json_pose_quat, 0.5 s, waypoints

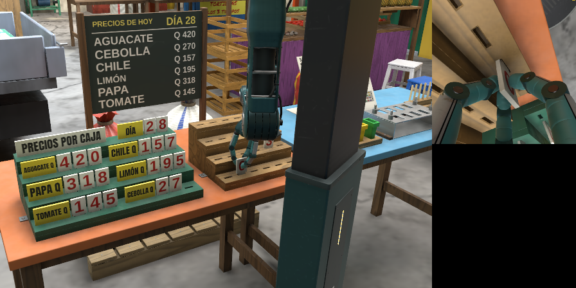R 242 -188 72, 10 24 -97, -12 97 23, 9, tips 0 -11 153, 13 8 153, -10 6 153. Base. Camera -473 965 709, 53 -75 -39, -81 -59 2
{"arm": {"position": [0.242, -0.188, 0.072], "rotation": [0.058, -0.055, 0.990, 0.117], "gripper": 0.009, "thumb": [0.000, -0.011, 0.153], "index": [0.013, 0.008, 0.153], "middle": [-0.010, 0.006, 0.153]}, "base": [0.000, 0.000, 0.000]}

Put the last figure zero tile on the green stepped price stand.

{"arm": {"position": [0.263, -0.148, 0.112], "gripper": 0.000, "thumb": [0.000, 0.002, 0.146], "index": [-0.002, -0.001, 0.144], "middle": [0.007, -0.004, 0.143]}, "base": [0.000, 0.000, -0.001]}
